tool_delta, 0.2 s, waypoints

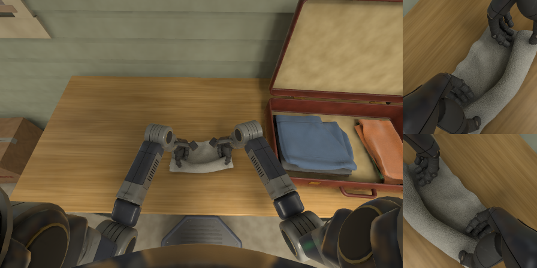R 95 731 303, -1 91 -41, -30 39 87, 36, tips 15 22 124, 21 73 125, 4 72 125, -12 73 122, -28 75 109. L -80 730 290, 0 91 -41, -31 -39 -87, 35, tips 15 -22 124, 21 -72 125, 4 -73 125, -13 -72 122, -27 -75 110. Base. Head 1 60. Camera 1560, 0 87 50, 100 0 0

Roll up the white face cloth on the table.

R499502499500500500499t500501500i500500500m500500500r500500500l500501500 L499498500501500500501t500501500i500499500m500500500r500499500l500499500 B500500500 E500499
